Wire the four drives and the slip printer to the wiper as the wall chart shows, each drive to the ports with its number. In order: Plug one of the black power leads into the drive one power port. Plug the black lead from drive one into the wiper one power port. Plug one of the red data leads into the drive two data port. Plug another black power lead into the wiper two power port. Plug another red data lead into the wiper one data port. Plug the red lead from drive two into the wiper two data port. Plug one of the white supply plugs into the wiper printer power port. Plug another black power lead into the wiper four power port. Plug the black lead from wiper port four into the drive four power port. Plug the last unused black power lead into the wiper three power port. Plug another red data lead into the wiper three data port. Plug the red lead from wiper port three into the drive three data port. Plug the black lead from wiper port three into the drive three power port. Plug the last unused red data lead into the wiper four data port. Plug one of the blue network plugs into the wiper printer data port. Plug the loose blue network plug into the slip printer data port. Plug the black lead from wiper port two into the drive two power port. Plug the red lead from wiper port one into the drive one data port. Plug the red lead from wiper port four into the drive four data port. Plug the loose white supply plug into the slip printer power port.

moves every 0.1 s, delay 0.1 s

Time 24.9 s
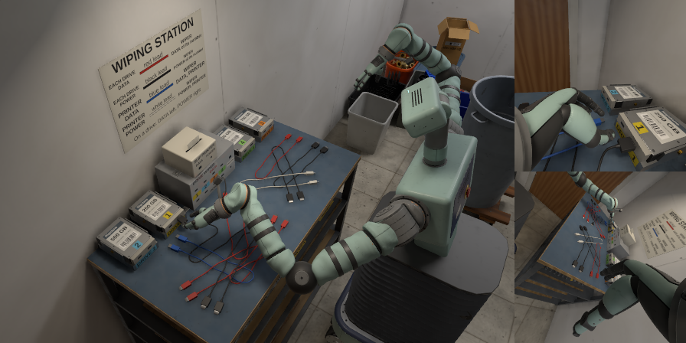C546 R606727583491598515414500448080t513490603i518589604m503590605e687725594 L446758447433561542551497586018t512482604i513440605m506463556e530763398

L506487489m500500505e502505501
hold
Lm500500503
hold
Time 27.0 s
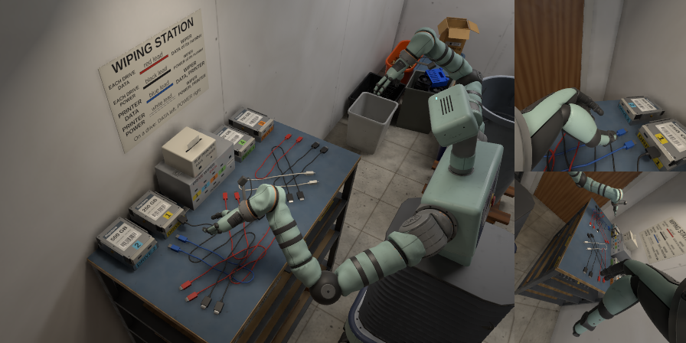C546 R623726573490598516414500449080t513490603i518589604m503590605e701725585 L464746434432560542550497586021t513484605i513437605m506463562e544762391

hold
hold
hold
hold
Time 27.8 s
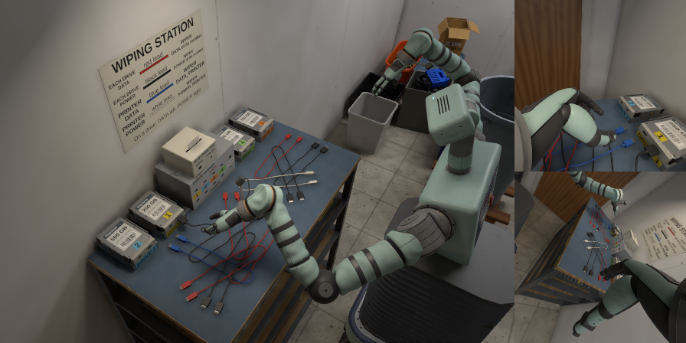C546 R620727575491598515414500449080t513490603i518589604m503590605e701725585 L461748436433561541550497586021t513484605i513437605m506463562e544762391

L509502504500508500500
L515507509500517500500
L517510512499524499500
L517511513499530499500
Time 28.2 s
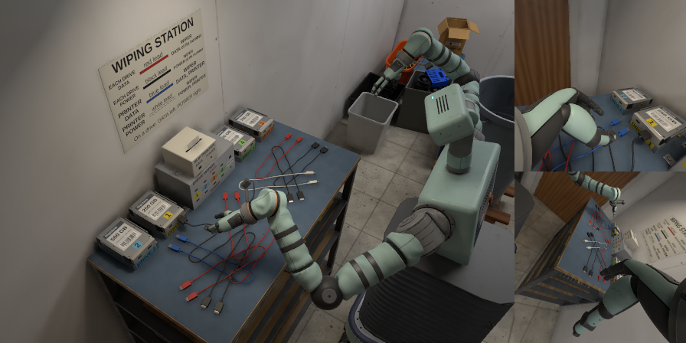C546 R620727575491598515414500449080t513490603i518589604m503590605e701725585 L467751440444562554568498573021t513484605i513437605m506463562e547764384

L517511513499534499500
L516510513499535499500
L515509512499535499500
L514509512499536500500
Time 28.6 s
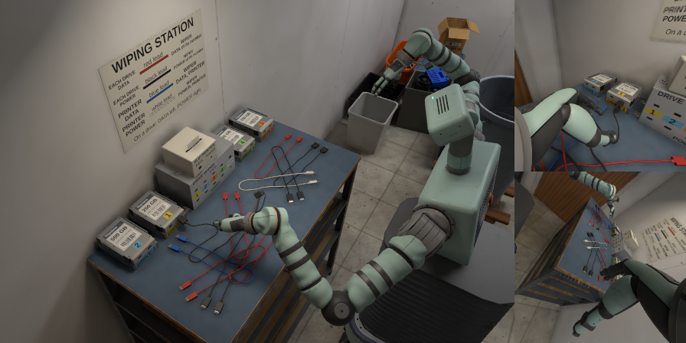C546 R620727575491598515414500449080t513490603i518589604m503590605e701725585 L475757447479564573595498530021t513484605i513437605m506463562e553764375

L514509512499536500500
L514509513499535500500e495506511
L514509514500535500500
L515510516500535501500
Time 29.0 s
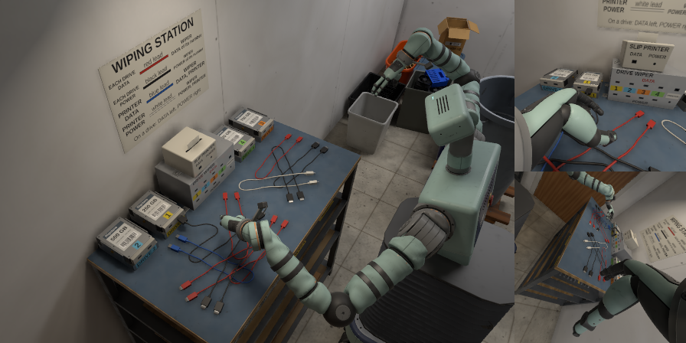C546 R620727575491598515414500449080t513490603i518589604m503590605e701725585 L482762453519566573597498477021t513484605i513437605m506463562e552766378

L516512516500534501500
L515514515500532501500
L512515512500525501500
L508514508499518501500
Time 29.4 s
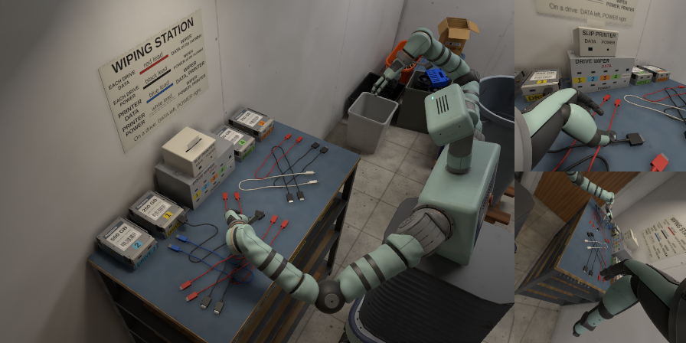C546 R620727575491598515414500449080t513490603i518589604m503590605e701725585 L489769459548567557577500436021t513484605i513437605m506463562e547767388

L505508504499510500500
hold
hold
hold
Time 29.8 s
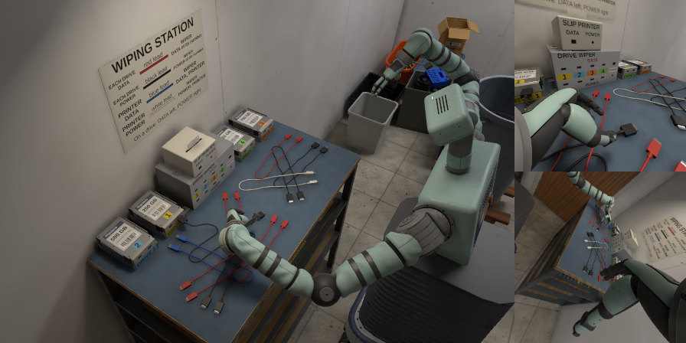C546 R620727575491598515414500449080t513490603i518589604m503590605e701725585 L490771460553567552571499429021t513484605i513437605m506463562e545766391

L507502506
L514505512
L517507516
L518509517501500501500e507516504
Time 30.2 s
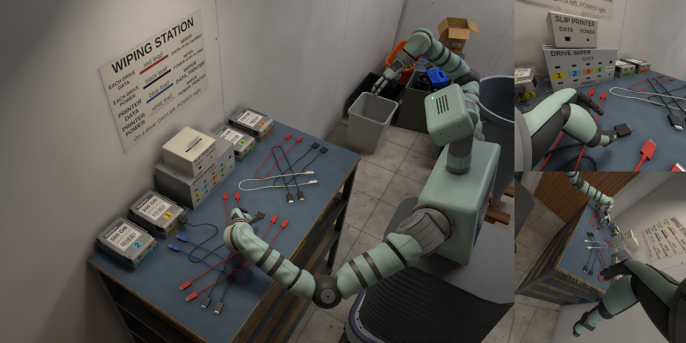C546 R620727575491598515414500449080t513490603i518589604m503590605e701725585 L495774465553567552571499429021t513484605i513437605m506463562e547770390

L515514513e507517505
L511516509e506514504
L506515504e504510504
L503511501
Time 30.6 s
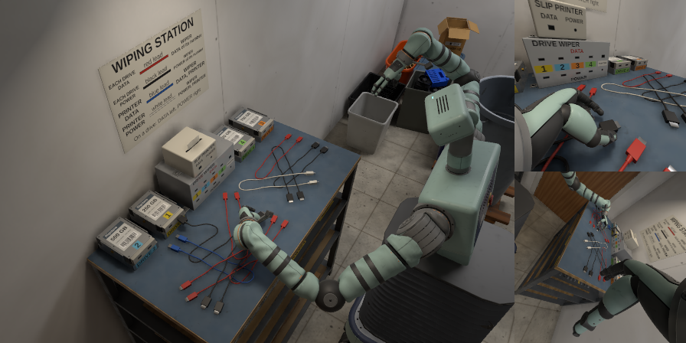C546 R620727575491598515414500449080t513490603i518589604m503590605e701725585 L499781469552567553571500429021t513484605i513437605m506463562e550776391

L501505500
L501500499
Lt499500500
hold
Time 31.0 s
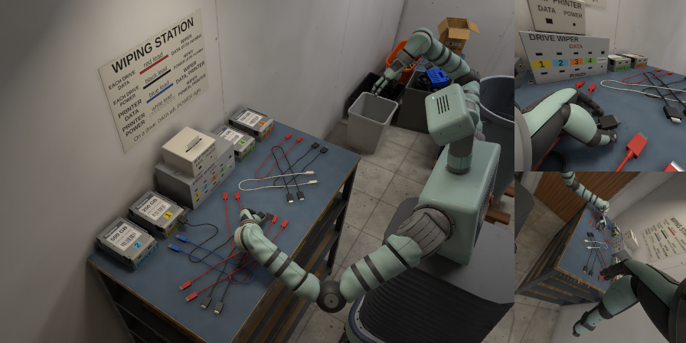C546 R620727575491598515414500449080t513490603i518589604m503590605e701725585 L500782469552567553571500429021t514484605i513437605m506463562e551777391

Lt499497500i500502500
Lt499495500i500508500
Li500511500
Lt499495500
Lt499495500i500505500
Lt499495500i500504500
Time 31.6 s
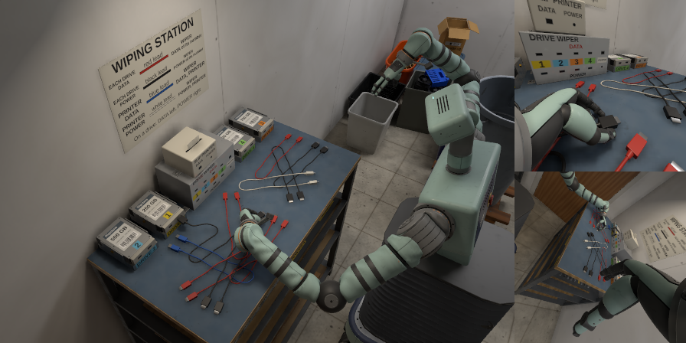C546 R620727575491598515414500449080t513490603i518589604m503590605e701725585 L499782469552567553571500429013t514480605i513444606m506463562e551777391

Lt499495500
Lt499496499i500506499
Lt500488496i502514495m500500498
Lt501481493i503521492m500500497
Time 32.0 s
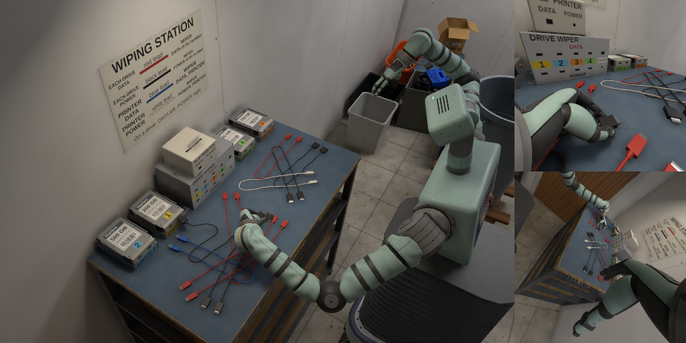C546 R620727575491598515414500449080t513490603i518589604m503590605e701725585 L499782469552567553571500429010t514477605i513445606m506463562e551777391

Lt501484494i503519493
Lt501481493i503520492m500500497
Lt501481493m500500497
hold
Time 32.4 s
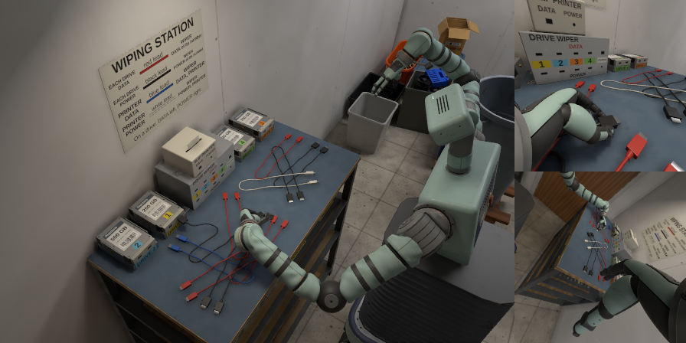C546 R620727575491598515414500449080t513490603i518589604m503590605e701725585 L500782469552567553571500429008t514476604i513447605m506463559e551777391

Lm500500497
L500497499
L500485499
L500469499t501484495i503518494m500500498
L495457498t500490497i502511496m500500498
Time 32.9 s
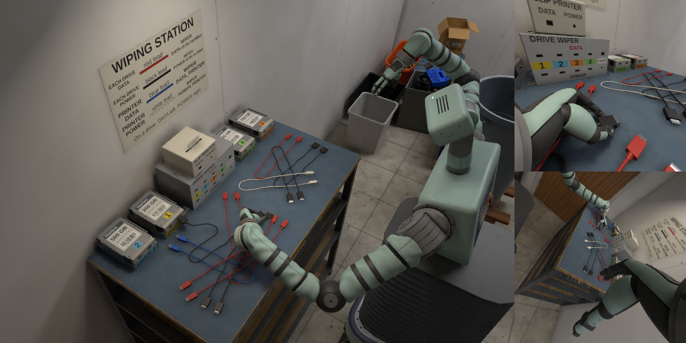C546 R620727575491598515414500449080t513490603i518589604m503590605e701725585 L499778469552567553571500429008t514476604i513447605m506463555e549773391

L489451496500498500500t500492498i502509497m500500498
L486463494500487499500m500499498
L486479493501475499500e505498487
L488489493502471500500
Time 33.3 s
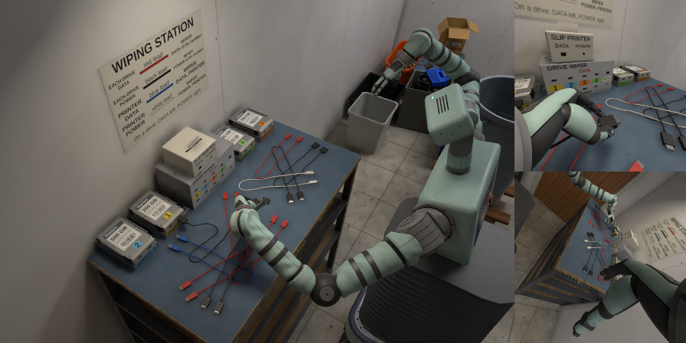C546 R620727575491598515414500449080t513490603i518589604m503590605e701725585 L493761468542567562583499445010t513477604i513447605m506462553e547766388

L490494494502470501500t501489497i501511497
L491497495501470501500t501486496i501513496
L492498496501470500500t501484495i502515495e506503491
L492500497501470500500t502482495i503517494e503505499
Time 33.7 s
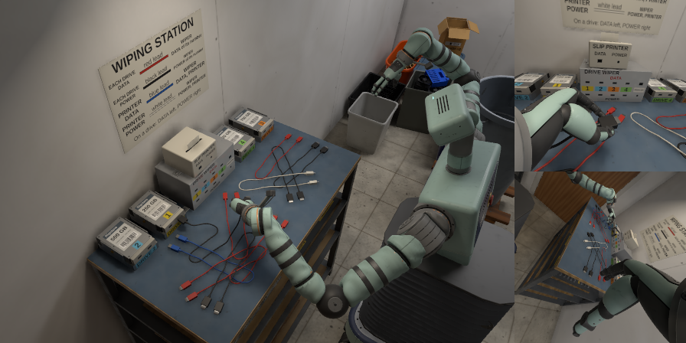C546 R620727575491598515414500449080t513490603i518589604m503590605e701725585 L488760466514566574598500481009t513477604i513447605m506462552e550766381

L492500498501470501500t502480494i503519493e499505505
L492500499501470501500t502480493i504520492e496506512
L491501500501470501500
L491502501501469501500
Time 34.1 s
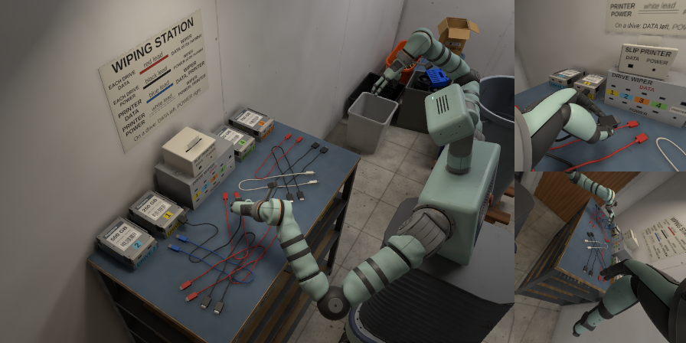C546 R620727575491598515414500449080t513490603i518589604m503590605e701725585 L482760465475564573595501532008t513475604i519447606m506462552e549769385

L491503502501469501500
L489503503500470501500t506481493i496521491
L487504505500470501500
L481508508500474501500t509482493e495512554
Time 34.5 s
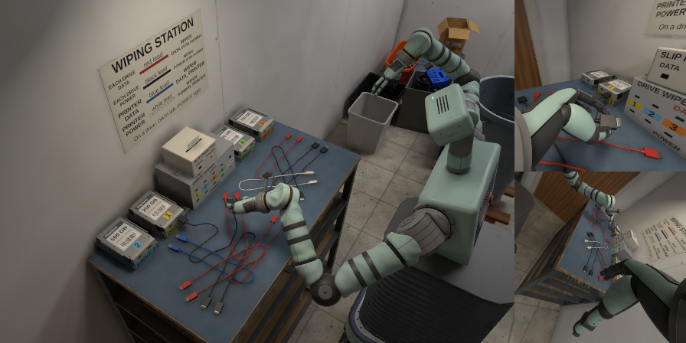C546 R620727575491598515414500449080t513490603i518589604m503590605e701725585 L475762466444562555571501571008t512475604i514447605m506462552e546774402

L474513512499479501500i503520492e499510555
L468521518499488500500e498501544
L465525523t500481493i502520492
L470522520i497521490
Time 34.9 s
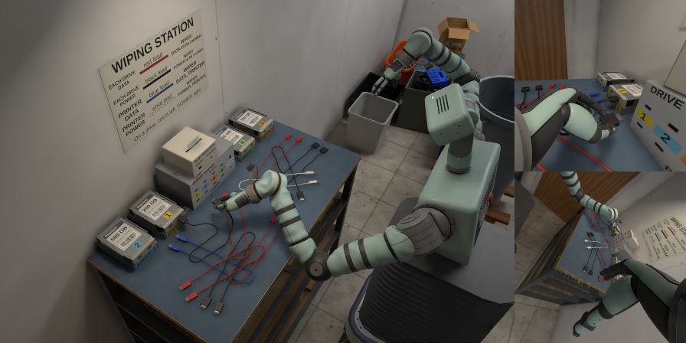C546 R620727575491598515414500449080t513490603i518589604m503590605e701725585 L463769472434562543556501583008t517476604i521448606m506462552e545774420

L478516514
L489508507t502480493i501520491
Li496520491
L501500499t506482494i493518492
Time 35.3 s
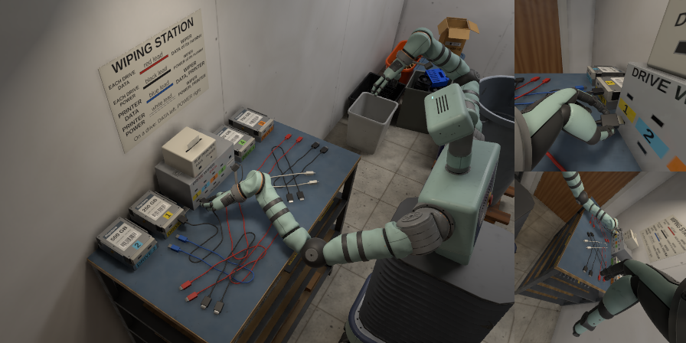C546 R620727575491598515414500449080t513490603i518589604m503590605e702725585 L455775478434562543555502583007t512475604i526450605m506462552e543771425

Lt507489497i489510496
Lt506492498i490508497
Li497508497
Lt500490498i500507498
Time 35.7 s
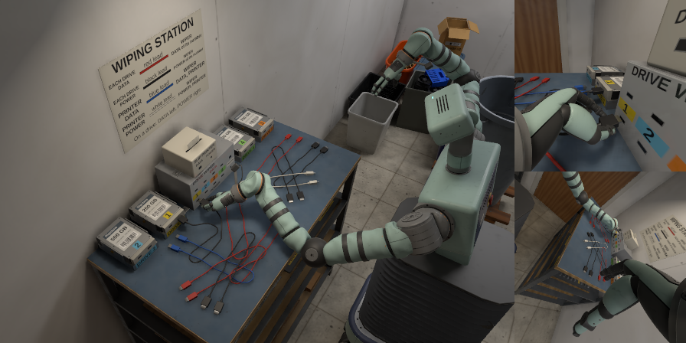C546 R620727575491598515414500449080t513490603i518589604m503590605e702725585 L455775478434562543556502583010t518477604i513448605m506462552e543771425

L501498499499501500500t499490498
L499498498494506499500
L496499498487512499500
L495499499489511499500
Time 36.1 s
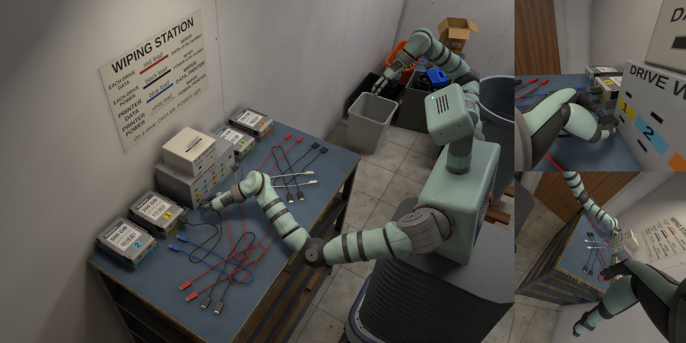C546 R620727575491598515414500449080t513490603i518589604m503590605e702725585 L454775478437565542561507579009t517476604i513447605m506462552e542770422

L496498500496506499500t499489497i502511497
L497498499499501500500t498491498i501509498
L498499499500499500500
L499499499501496500500t499489497i501511497
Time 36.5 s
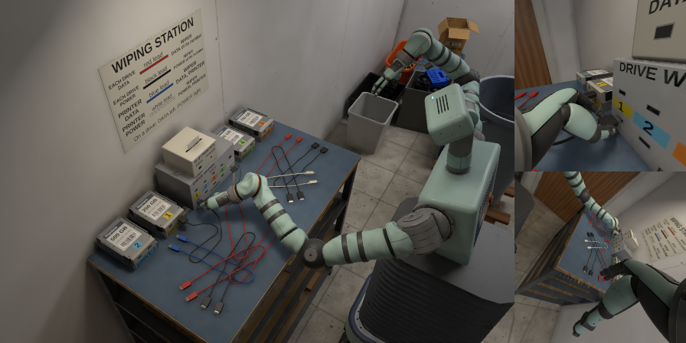C546 R620727575491598515414500449080t513490603i518589604m503590605e702725585 L453775478441569542566513574010t515476605i513447605m506462552e542768422

L500499499501494500500t501487496i502513496
L500500500500493500500t502485495i503515495
L500499501500491500500t502483495i503516494
L500498502500491500500t502481493i503519492
